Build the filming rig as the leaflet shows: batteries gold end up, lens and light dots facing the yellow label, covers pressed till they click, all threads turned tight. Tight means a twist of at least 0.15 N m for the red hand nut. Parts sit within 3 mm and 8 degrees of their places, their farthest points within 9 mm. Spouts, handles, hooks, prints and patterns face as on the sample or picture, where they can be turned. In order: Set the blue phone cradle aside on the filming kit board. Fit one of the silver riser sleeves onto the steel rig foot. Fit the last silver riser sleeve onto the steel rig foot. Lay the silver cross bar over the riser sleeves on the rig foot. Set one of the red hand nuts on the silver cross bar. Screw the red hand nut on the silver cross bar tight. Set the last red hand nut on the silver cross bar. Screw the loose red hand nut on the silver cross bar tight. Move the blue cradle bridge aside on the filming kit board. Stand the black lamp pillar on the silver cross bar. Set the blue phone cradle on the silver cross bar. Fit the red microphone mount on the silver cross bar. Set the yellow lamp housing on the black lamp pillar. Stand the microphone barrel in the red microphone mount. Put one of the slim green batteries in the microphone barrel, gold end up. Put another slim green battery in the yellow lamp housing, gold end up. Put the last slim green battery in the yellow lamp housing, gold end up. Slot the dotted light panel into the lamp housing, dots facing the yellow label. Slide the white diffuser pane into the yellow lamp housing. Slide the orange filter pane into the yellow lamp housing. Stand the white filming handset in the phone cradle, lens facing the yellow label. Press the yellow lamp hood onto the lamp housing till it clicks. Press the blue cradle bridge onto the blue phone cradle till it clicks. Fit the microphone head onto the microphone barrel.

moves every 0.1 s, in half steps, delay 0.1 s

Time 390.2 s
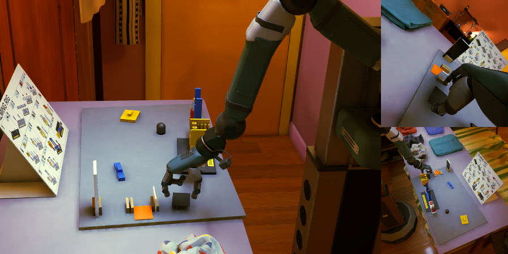C528 R497710549498600501400498505037t515511624i515582625m506544574e558575549

hold
R500492500504494499500t500512500i500488500
R501484498510486497500
R503486497518474497500t500511500i500488500
R505492496526462495500t500510500i500488500
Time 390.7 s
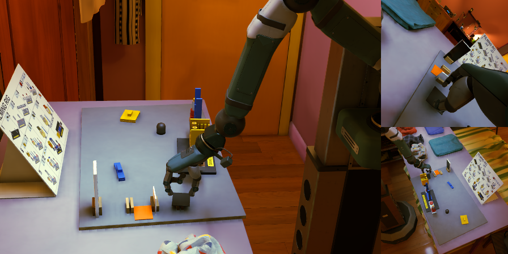C528 R497707549499600506400499498022t515521624i515572625m506544574e559573549

R507496496531454493500t500510500i500495500
R507496496536448494500i500494500
R509498495536446494500t500504500i500496500
R510498497536446494500t500501499i500496499
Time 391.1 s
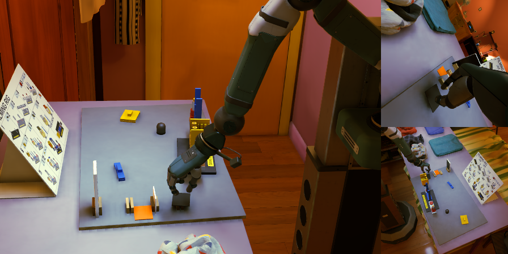C528 R499706550497595530407508464008t515531625i515564626m506544574e560572547

R512498497536446494500t501505498i501492498m500500498
R512500497536446494500t500501500i500499500m500500501
R512500499534444494500i500501501m500500501
R512500499534444494500
